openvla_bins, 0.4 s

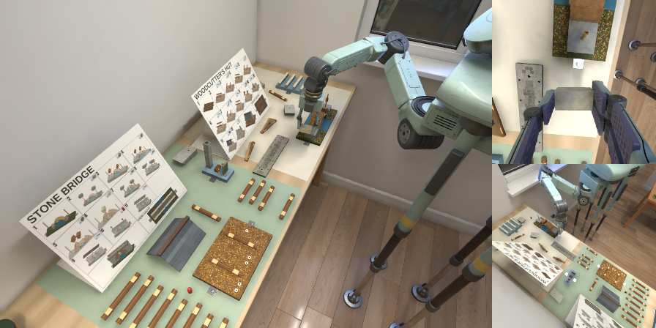R 241 -150 1209, 0 69 72, 93 27 -26, 47. Base. Camera 887, 0 -69 -72

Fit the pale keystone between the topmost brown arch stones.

159 67 144 128 135 136 81 128 128 128
